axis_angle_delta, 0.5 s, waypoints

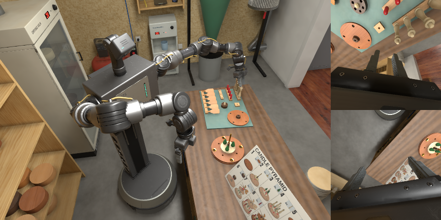R 520 -44 422, 0 0 -100, -26 97 0, 110. L 363 812 196, 35 -4 -94, 8 100 -1, 33. Base. Camera 867 -446 1219, -53 47 -71, 72 69 -8

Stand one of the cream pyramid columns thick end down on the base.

right position: 0.0 0.1 0.0
left position: -0.7 2.9 -2.5; rotation: 0.86 0.43 -0.27 0.4
base: 0.0 0.0 0.0
